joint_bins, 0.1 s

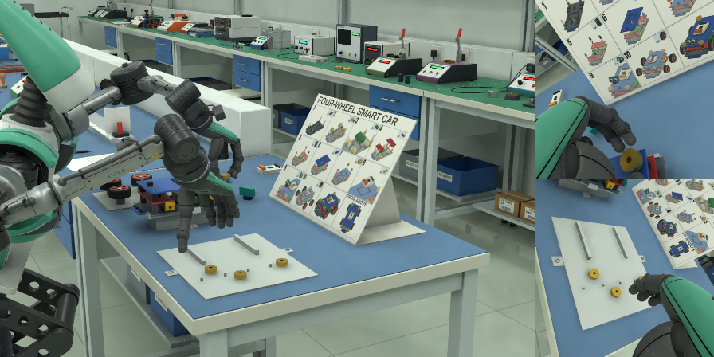R joints 99 98 -60 111 125 -82 -43, 431 -368 138, 0 0 -100, 50 87 0, 96, tips 15 -21 118, 21 114 119, 4 115 121, -12 116 117, -27 111 98. L joints 131 38 -96 114 74 -102 105, 533 113 115, 0 0 -100, -83 -56 0, 29, tips 15 -25 124, 24 -68 125, 7 -69 125, -10 -40 66, -21 -39 59. Torso joints 113. Base. Camera 335 -1601 583, 17 95 -27, 98 -18 -1

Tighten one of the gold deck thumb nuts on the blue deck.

128 128 128 128 128 128 128 255 128 128 128 128 128 128 128 128 128 128 128 128 128 128 128 128 128 128 128 128 128 128 54 128 128 128 128 128 128 128 128 128 128 128 128 128 128 128 128 128 128 128
